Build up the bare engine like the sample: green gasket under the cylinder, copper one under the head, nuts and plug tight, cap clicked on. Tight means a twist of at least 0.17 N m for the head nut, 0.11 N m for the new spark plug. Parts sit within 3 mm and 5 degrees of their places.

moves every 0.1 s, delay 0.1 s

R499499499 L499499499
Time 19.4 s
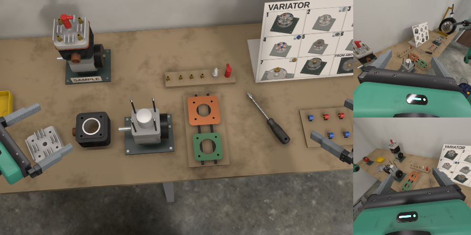C568 R579667317437537569576507565110e611729237 L431661310571531563566500425110e348725278

B497503499
B489512495
B479523491
R496495493 B470533487
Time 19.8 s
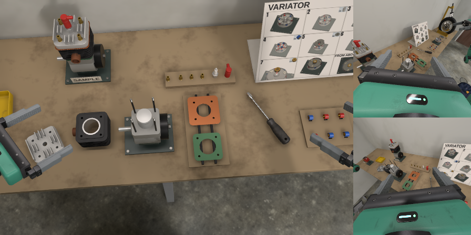C568 R578669314438537569576508564110e610729234 L431661308572531562565500424110e347725276

B463540484
B460544483
B461543483
L500500500 B466539485
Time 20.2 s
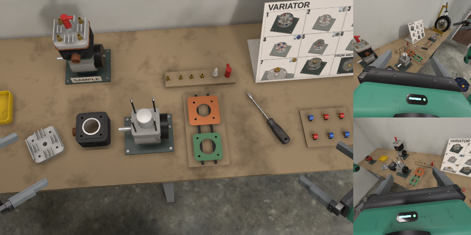C568 R568667289441537572579507561110e598729212 L420661290575531559562501421110e337725265

B472531487
B481521492
B491509496
hold
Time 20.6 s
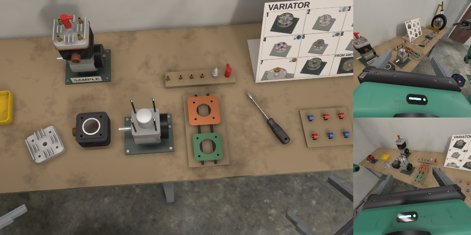C568 R561667274444537574581507558110e588729193 L413661280577530557559501419110e329725256

hold
hold
hold
hold
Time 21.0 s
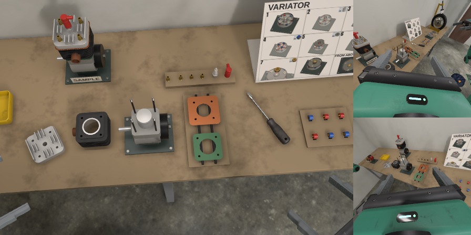C568 R562668275444537574581507558110e587729192 L414661281577531556559500419110e328725255

hold
hold
R495508504499502499500
R490517510499504498500
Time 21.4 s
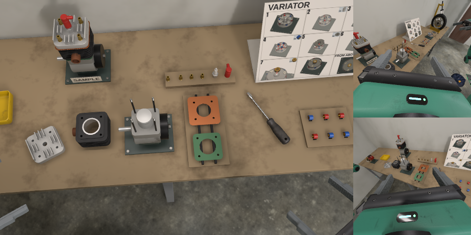C568 R562668275444537574581507558110e587729192 L414661280577531556559500419110e328725255

R484529517498506497500
R481537523496508497500
R479543526496510496500
R478544527496510496500
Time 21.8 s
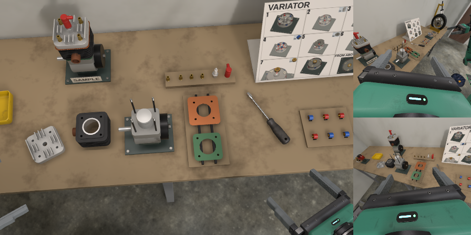C568 R555681283453543577587506550110e585734191 L414661280577531556559500419110e328725255

R477546527496510496500
R478546527495510496500
R478545526495510497500
R478545527495510497500
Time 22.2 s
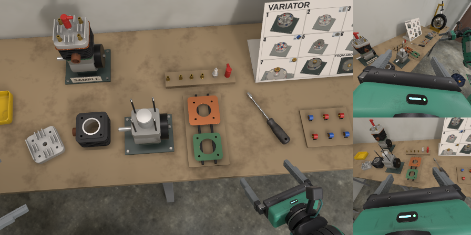C568 R546700295467550580593504536110e584738188 L414661280577531556559500419110e328725255

R478546527495510497500
R479545527495510497500
R479545527495510497500e500494520
R480545527495510497500e494504527
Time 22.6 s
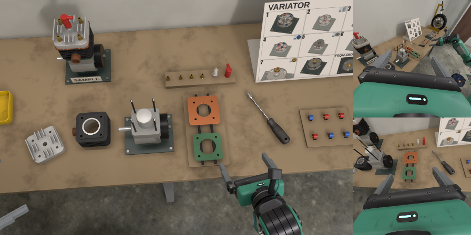C568 R538720307480557580597502523110e586734190 L414661280577531556559501419110e328725255

R480546527495510498500e486516532
R481545527496510498500
R481543527497507498500
R482541526497505499500
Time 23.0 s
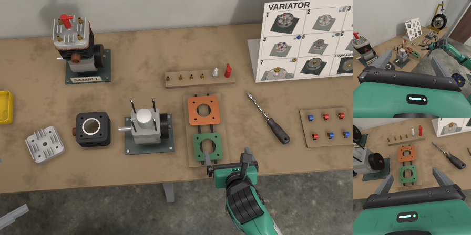C568 R531737317491562578599501511110e581740202 L414661280577531556559500419110e328725255

R486532521
R491522515
R496513509
R498508505
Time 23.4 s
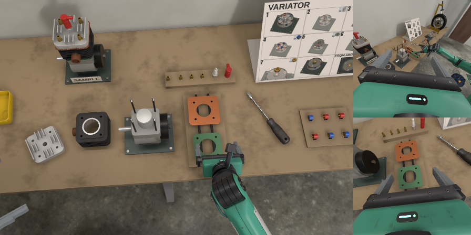C568 R525752327495565576600500506110e572749209 L414661280577531556559500419110e328725255

R499505503
R500503502
R500501502
hold
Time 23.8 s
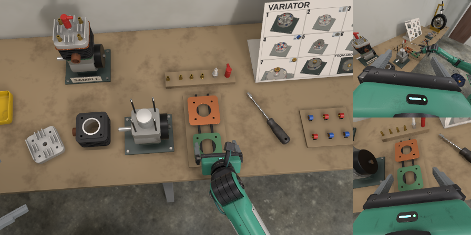C568 R525754328495565576600500506110e571750210 L414661280577531556559500419110e328725255

R499499500
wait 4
R499498498
hold
hold
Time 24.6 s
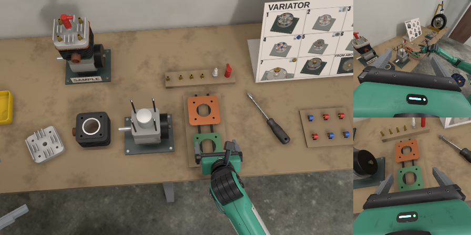C568 R524754329495564576600500506110e570751211 L414661280577531556559500419110e328725255

hold
R496506500
R493514502
R490521504
R490523505
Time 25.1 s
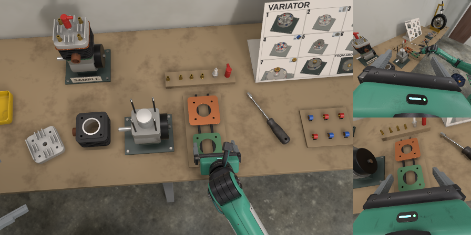C568 R523757329495565576600500506110e569752210 L414661280577531556559500419110e328725255

R491522503
R494518501501499500500
R497514500 L499499498
R498510500
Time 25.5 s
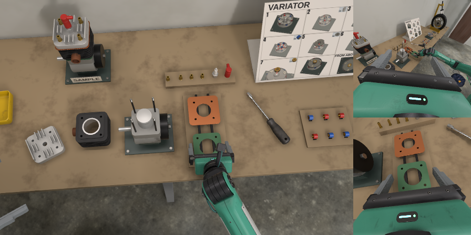C568 R520766331495564576600500507110e566756210 L414661280577531556559500419110e328725255

R499505500
R500502499
hold
hold
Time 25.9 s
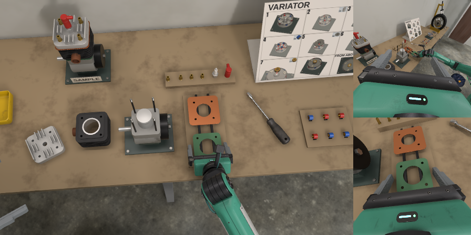C568 R519770331494564577600500507110e565758209 L414661280577531556559500419110e328725255

R499498499500500500460
R499499499500500500460
R499499499500500500460
R500499499500500500490
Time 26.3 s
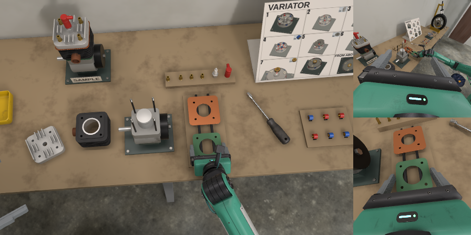C568 R519770331494564577600500507095e565758209 L414661280577531556559500419110e328725255

R500499500500500500490
R500499500500500500490
hold
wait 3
R499490499
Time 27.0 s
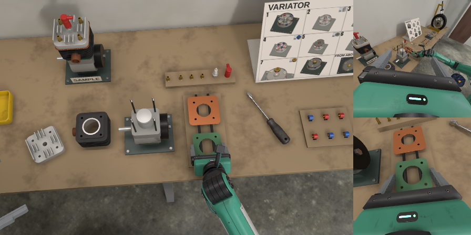C568 R520770331494564577600500507095e565757209 L414661280577531556559500419110e328725255

R499480497
R499468493
R497462487
R495456482
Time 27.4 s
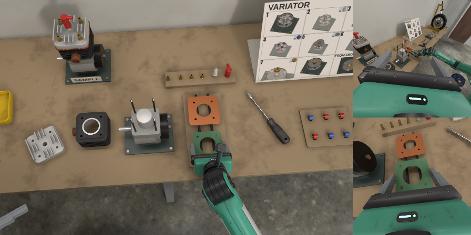C568 R519761329494564577600500507095e566755210 L414661280577531556559500419110e328725255

R492453479
R487452479
R482454480
R477455482500501500500
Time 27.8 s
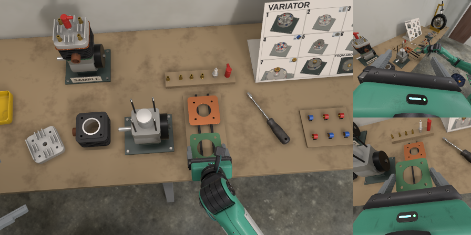C568 R515742321494564577600500507095e570750213 L414661280577531556559501419110e328725255

R473456484
R468458486
R465460488
R462463492e477484545
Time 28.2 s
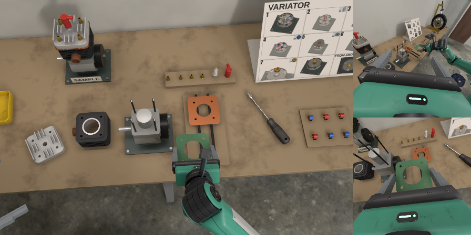C568 R504725315495564577600500506095e565747226 L414661280577531556559500419110e328725255

R459466496e484469545
R457470503e487459544
R456473509e486455542
R459480518e486456536
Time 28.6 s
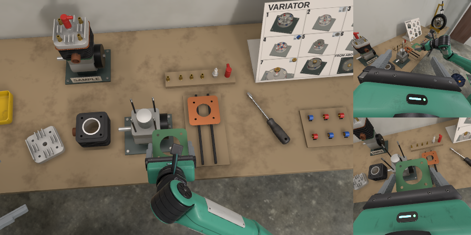C568 R487711315496564577600500506095e558735244 L414661280577531556559501419110e328725255

R467487525e484465528
R477494524e486483518
R486498519
R494503511
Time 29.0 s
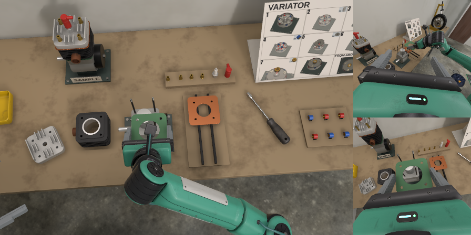C568 R475707325496564577600500506095e552721257 L414661280577531556559500419110e328725255

R499506503
R501507499
R500505499
R500503499
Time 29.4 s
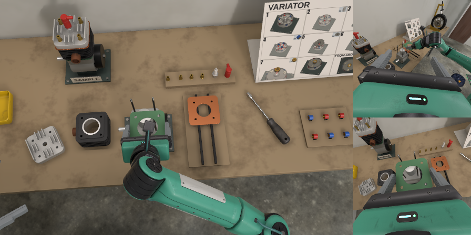C568 R474709327495564577600500507095e551722257 L414661280577531556559500419110e328725255

hold
R500500499
hold
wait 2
R498499506
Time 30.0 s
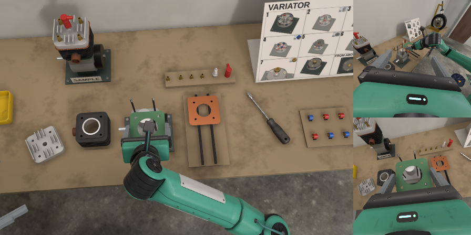C568 R474710327495564577600500506095e551723257 L414661280577531556559500419110e328725255

R495499515
R492500524
R490501529500500499500
R490502529
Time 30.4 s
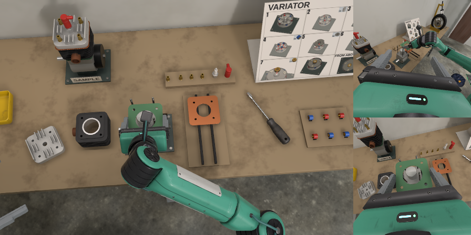C568 R472711334495564576600500506095e548722259 L414661280577531556559500419110e328725255

R491502525
R495505515
R497508506500499500500
R500506501
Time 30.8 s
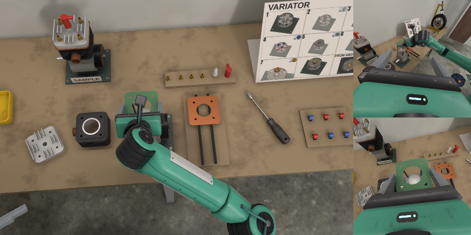C568 R469713344496564576600499506095e543722262 L414661280577531556559500419110e328725255

hold
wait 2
R500500498
R500502498
R500504499
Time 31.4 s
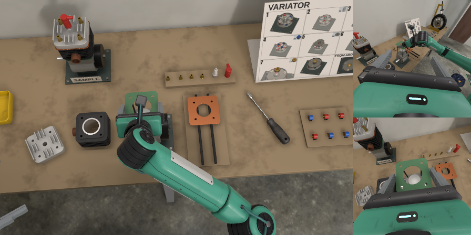C568 R469714344495565576600499507095e543723262 L414661280577531556559500419110e328725255

R500504499
R500504499
R500504499
R500504499
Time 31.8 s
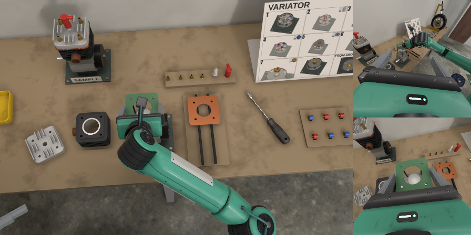C568 R469716344495565576600499507095e543724261 L414661280577531556559500419110e328725255

R500504499
R500503499
hold
hold
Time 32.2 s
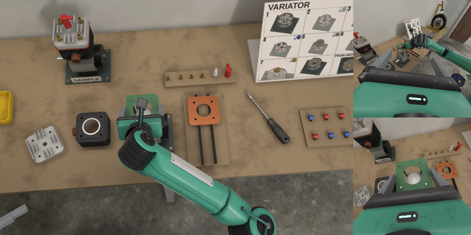C568 R469718344495565576600499507095e543725261 L414661280577531556559500419110e328725255

hold
R499506498
R499514499
R500520499
R501522499
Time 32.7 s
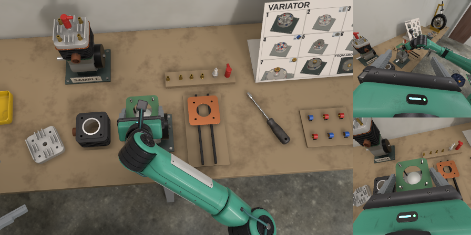C568 R469721344495565576600499507095e544726260 L414661280577531556559500419110e328725255

R500523499
R500522499
R500522499
R500522499
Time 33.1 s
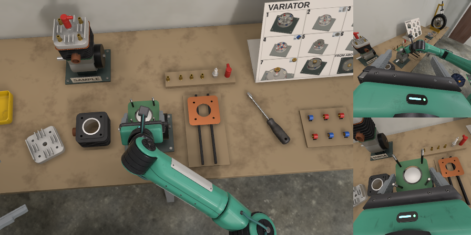C568 R469731344495565576600499507095e545731257 L414661280577531556559500419110e328725255

R500521499
R500518499
R500515499
R500510499
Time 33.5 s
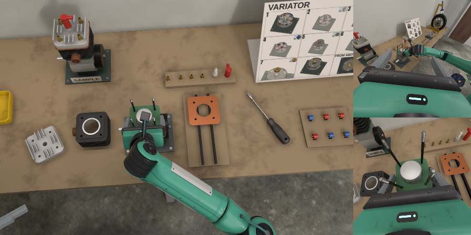C568 R469739344495565576600499507095e545735255 L414661280577531556559500419110e328725255

hold
hold
R500500499
hold
R500500499500500500515 L500500500
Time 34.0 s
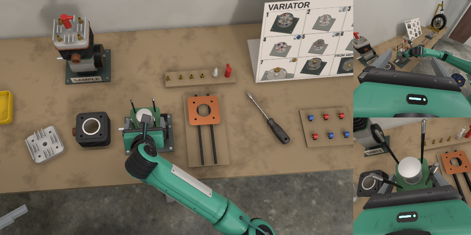C568 R469742344495564576600499507095e546736254 L414661280577531556559500419110e328725255

L498506506499502501500
L496513514499504502500
L493523523498506503500
R500497498 L491532529497507504500
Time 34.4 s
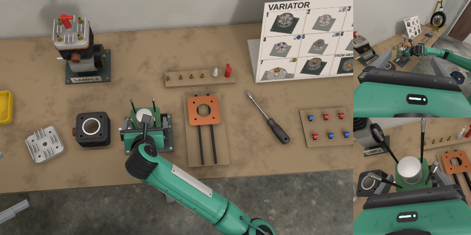C568 R469743344495564576600499507110e546736253 L413665284578533553556501417110e327727254

R500492492 L491539532497508505500
R501485484 L491542531497509506500e498524486
R503479475500499500500 L491544530497509506500
R506476469500498500500 L492544530497509506500
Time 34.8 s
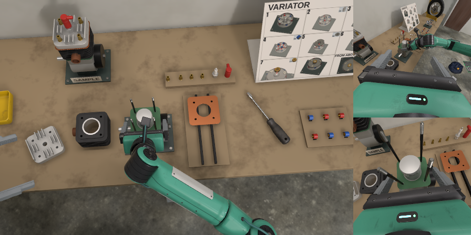C568 R469739340495564576600499507110e547736253 L409681298581541541545500411110e325737248

R511471464500495500500 L492545531497509506500
R517467462500492500500 L492544531498509506500
R524463464500491500500 L492545530498509506500e506508498
R527460468500491500500 L492544530498509506500e508505501
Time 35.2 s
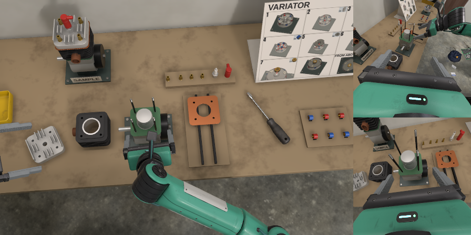C568 R474727325489564576599499515110e556731249 L406700311582549529533500405110e325742245

R530459472500491500500 L493544530498508506500e508502503
R532458475500491500500 L492545530498508506500e508499505
R533458477499491500500 L492545529499509507500e510497508
R533458478500491500500 L493545529499509507500
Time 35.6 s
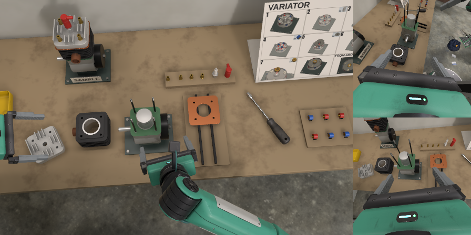C568 R487710314479564574596499528110e570721239 L403719324581556516520500402110e328743245

R534458479500491500500 L493546529499508506500
R535458480500491500500 L494545528500507505500
R536461482500492500500 L497545526500505504500
R535466484500494500500 L499541524500503503500
